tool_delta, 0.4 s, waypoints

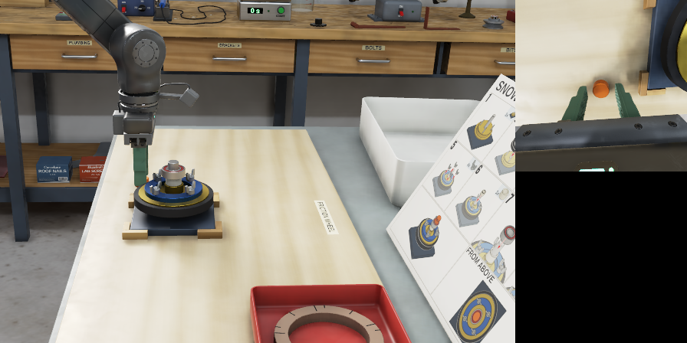R -191 464 1138, 0 100 0, 9 0 -100, 41. Base. Camera 500, 1 37 93, 100 -4 0

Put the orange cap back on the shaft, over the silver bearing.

R500500508500500500460 B500500500
